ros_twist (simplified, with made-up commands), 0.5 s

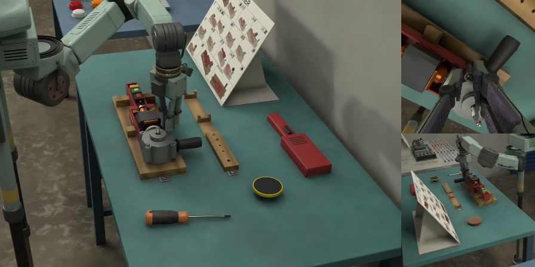R 531 -165 103, 0 0 -100, 54 -84 0, 15. Base. Camera 178 -1494 974, 26 79 -55, 95 -30 3

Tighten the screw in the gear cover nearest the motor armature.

twist: {linear: {x: 0.000, y: 0.000, z: -0.004}, angular: {x: 0.00, y: 0.00, z: 0.05}}
gripper: {position: 0.000}
cmd_vel: {linear: {x: 0.000, y: 0.000}, angular: {z: 0.000}}
